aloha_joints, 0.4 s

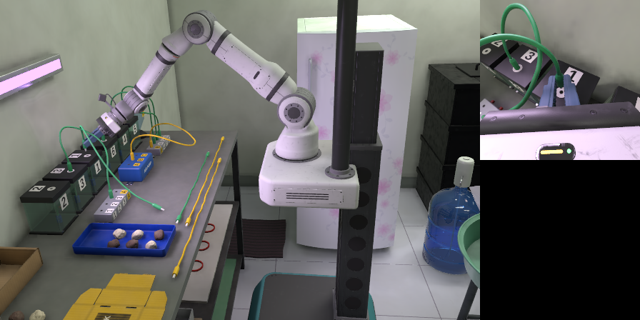R joints 6 45 94 104 37 -132, 791 55 979, 69 52 -51, 60 -80 1, 11. Torso joints 518. Base. Camera 7 1367 1518, 17 -90 -41, -99 -16 -5
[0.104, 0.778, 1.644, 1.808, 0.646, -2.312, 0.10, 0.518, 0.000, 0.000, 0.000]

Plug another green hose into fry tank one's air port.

[0.104, 0.786, 1.641, 1.814, 0.649, -2.318, 0.00, 0.518, 0.000, 0.000, 0.000]
